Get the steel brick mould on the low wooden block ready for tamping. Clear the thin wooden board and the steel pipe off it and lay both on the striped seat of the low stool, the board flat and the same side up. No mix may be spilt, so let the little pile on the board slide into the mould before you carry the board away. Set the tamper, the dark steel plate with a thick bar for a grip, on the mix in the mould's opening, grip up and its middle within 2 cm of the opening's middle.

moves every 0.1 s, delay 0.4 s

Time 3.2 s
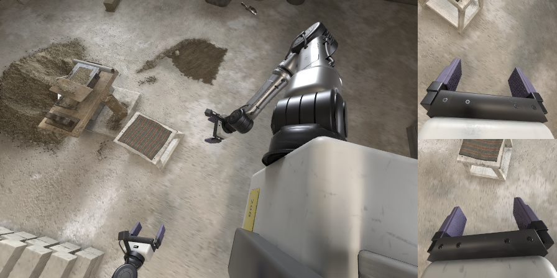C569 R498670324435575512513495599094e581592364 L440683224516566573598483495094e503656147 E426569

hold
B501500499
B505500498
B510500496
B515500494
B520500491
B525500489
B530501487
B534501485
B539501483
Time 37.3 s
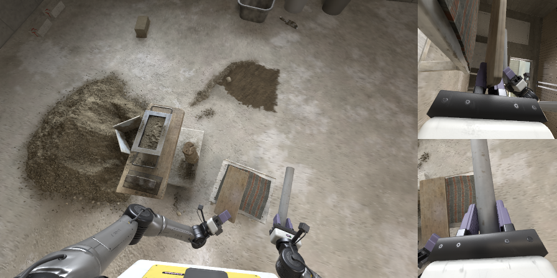C569 R576689231525569567594500465035e621616157 L523722234583499555499400499008e437657227 E505569

hold
hold
hold
hold
hold
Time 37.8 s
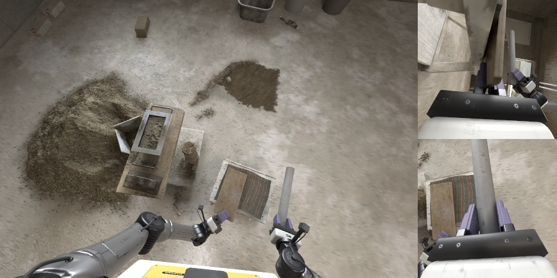C569 R576689231525569567594500465035e621616157 L523727234583500555499400500008e444658222 E505569

hold
hold
hold
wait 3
L501500500
L501501499
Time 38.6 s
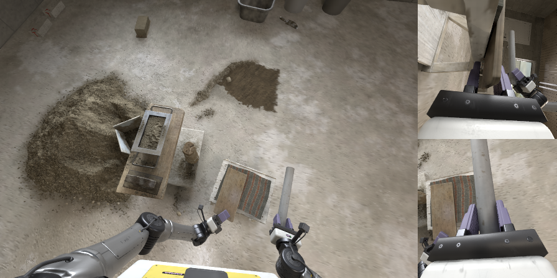C569 R576689231525569567594500465035e621616157 L523727234583499555499400500028e444658222 E505569

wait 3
L498499495
L495498488499500501500
L491497478
R499500500 L487496472500500501503
R493505502 L485490472499498502500
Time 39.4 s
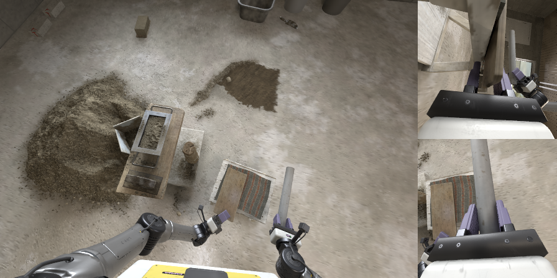C569 R576689231525569568594500465035e621616157 L523727233583499555500400500028e444658222 E505569

R486513504 L484481478497496503507
R478521507 L481469490496494505500
R472527510 L479461500495493507506e449492510
R468531512 L474460509493491510500e447489509
R467534512 L468465515492488512505e448487503
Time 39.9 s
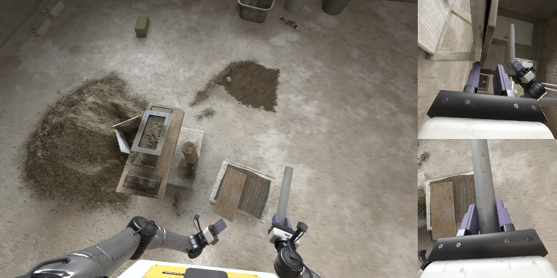C569 R573692232525569567594500465035e618620157 L517723221582504557503400503034e432658219 E505569

R471535510 L460476521490485514500e450485499
R477535506 L453487527488483516505e454483498
R487532503 L448495531487482518500e458482500
R496529502 L446497533487482518504e463481502
R501523502 L446497533487482518500e467481504
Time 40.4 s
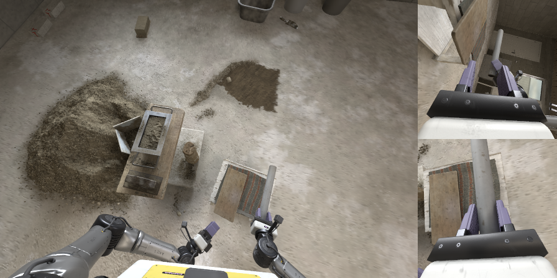C569 R558709237525569568594500465035e600636159 L502705225567527569520404519045e406652221 E505569

R502517501 L446497533487481518505e471481506
R501510500 L445497532487481519500e475482507
R500506499501500499517 L444496531487481519505e478482509
R500505499498500500500 L444496530487481519500e480483512
L444495530487481519504
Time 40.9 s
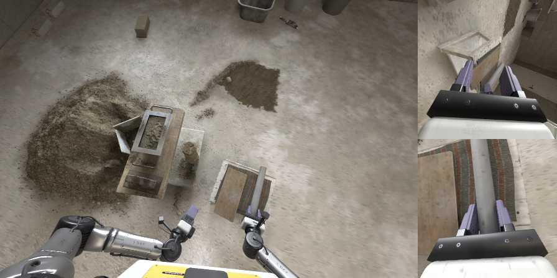C569 R555724238525569568594500465035e592643163 L471703242525563573538424553059e387643222 E505569

L444495530487481519500
L444495530487481519505
L444494529487481519500
L444493529487481518500e491485518
L451493526488483516500
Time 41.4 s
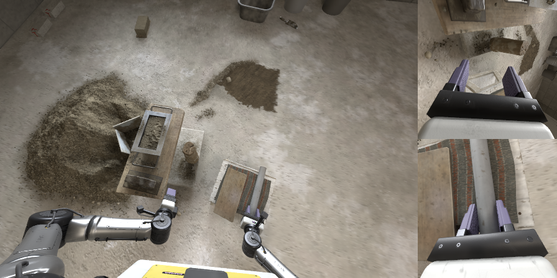C569 R555725238526569568594500465042e591644163 L445701256483579559538450578068e377634228 E505569

R500500500 L461494521491487514500
R500498499 L476497512494492509500
R500494496 L490499505497496504503
R499488494 L498500500
R498481492500500500503
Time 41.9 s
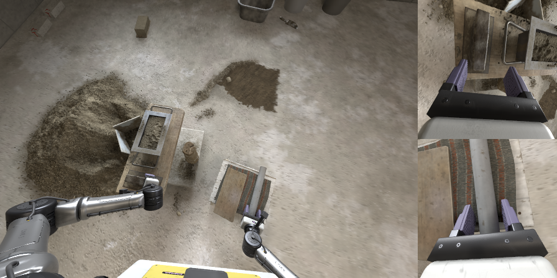C569 R555725238525569568594500465052e591643163 L419697269447579531523478595073e372627235 E505569

R497472491
R497464489500500500504
R505458490
R517454492
R528452495
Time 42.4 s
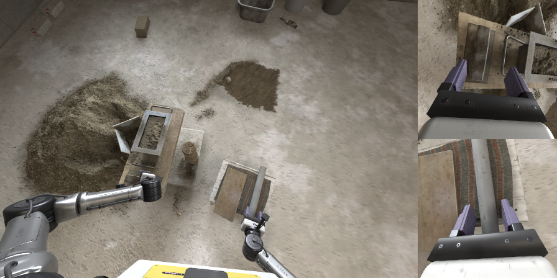C569 R554717235525569567594500465052e594640159 L417697270443578527520482596076e372626236 E505569

R535453496
R533459498
R525468499
R514481500 L499500500
R505492500
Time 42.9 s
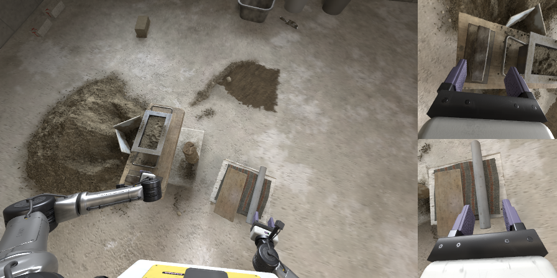C569 R563694231525570567594500465056e609627154 L417697270443578527520482596076e372626236 E505569

hold
hold
hold
hold
hold
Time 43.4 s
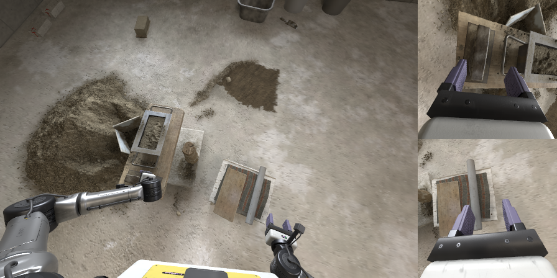C569 R570685231525570567594500465056e618619155 L417697270443578527520482596076e372627236 E505569

R501501499
hold
hold
hold
L495507501
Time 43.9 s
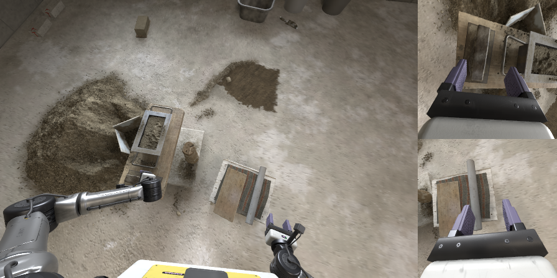C569 R570685231525569567594500465056e618619155 L417697270443578527520482596076e372627236 E505569

L488516502501500500500
L480526503
L476532503
L476534503
L480532503500500500497
L486529502
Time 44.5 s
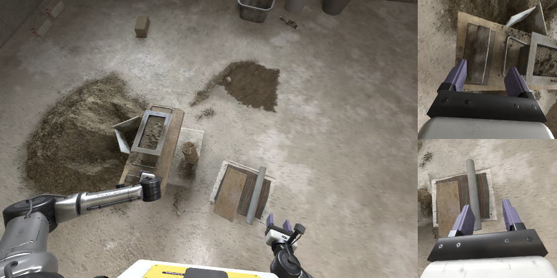C569 R570685231525569567594500465056e618618155 L412703271443577528520481596076e372627235 E505569

L492525501500500500496
L495518501
L498512501
L499509501
L499507500
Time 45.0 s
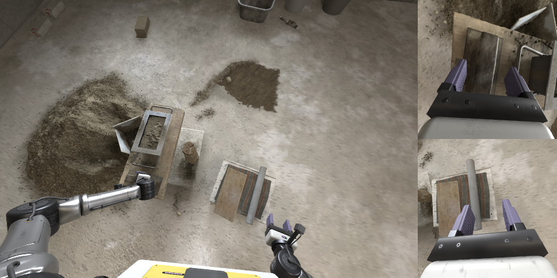C569 R570685231525569567594500465056e618618155 L403719272443577527520481596072e374629233 E505569

L500505500
L501503500500500500497
hold
L501502500
hold
